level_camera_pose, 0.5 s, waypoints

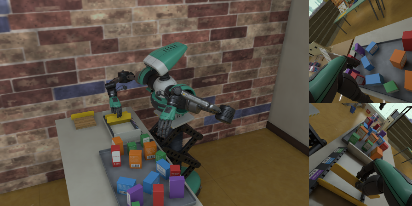R -261 976 1779, 2 100 -4, 38 -4 -92, 0, tips 15 40 124, 24 54 125, 6 53 126, -10 42 56, -22 41 51. L 53 828 1346, 1 100 -1, 51 0 86, 96, tips 15 12 123, 21 -106 124, 4 -106 125, -13 -107 122, -28 -104 102. Base. Camera 1914, 0 44 90, 100 0 0
R435744695502600496538496408000t500500500i500500500m500500500r500500500l500500500 L513707586501600499551500586096t500500500i500500500m500500500r500500500l500500500 B500500500

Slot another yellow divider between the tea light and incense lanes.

R438747694502600496538495408000t501510497i499495498m500495498r501500500l501499501
